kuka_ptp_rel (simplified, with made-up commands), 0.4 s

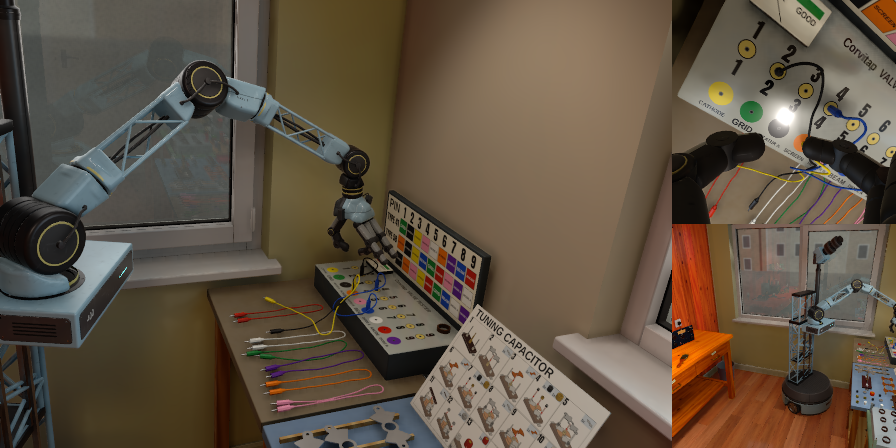R joints -57 54 -36 74 31 56 56, 740 493 939, 11 0 -99, 79 -60 8, 34, tips 0 -30 158, 30 121 161, 0 28 160, -30 125 157. Torso joints 501. Base. Camera 609 -1118 1631, 4 93 -35, 100 -2 8

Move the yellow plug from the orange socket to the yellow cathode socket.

PTP_REL {A1 -2.23, A2 0.35, A3 -4.09, A4 2.13, A5 2.67, A6 2.19, A7 16.75}
GRIP(24.6)
SET_thumb({thumb_x 0.0, thumb_y 4.2, thumb_z -1.8})
SET_index({index_x 0.0, index_y -1.4, index_z 1.3})
SET_middle({middle_x 0.0, middle_y -4.9, middle_z -1.9})
SET_ring({ring_x 0.0, ring_y -1.2, ring_z 1.2})
